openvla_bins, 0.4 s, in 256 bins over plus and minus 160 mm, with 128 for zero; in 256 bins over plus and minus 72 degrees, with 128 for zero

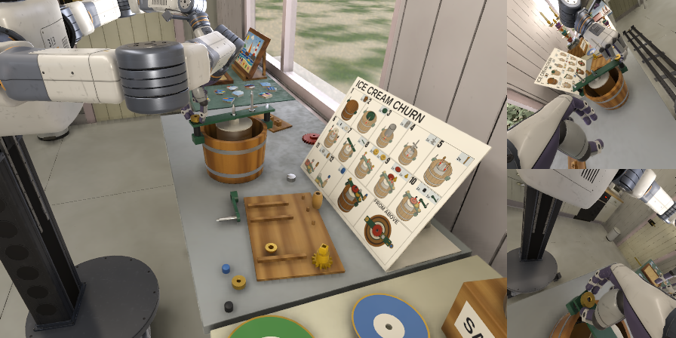R -158 -145 929, 0 85 53, -79 -33 52, 32, tips 15 24 125, 23 70 126, 7 70 125, -10 40 66, -21 39 60. L -147 -321 1128, 0 85 53, -61 -42 67, 35, tips 15 -22 125, 24 -72 126, 6 -71 125, -10 -40 66, -21 -39 60. Base. Camera 1341, 0 -85 -53

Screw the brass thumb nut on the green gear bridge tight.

129 130 127 128 129 129 20 128 132 128 128 122 128 128 122 128 128 128 128 128 128 128 128 128 128 128 128 128 92 128 128 128 128 128 128 128 128 128 128 128 128 128 128 128 128 128 128
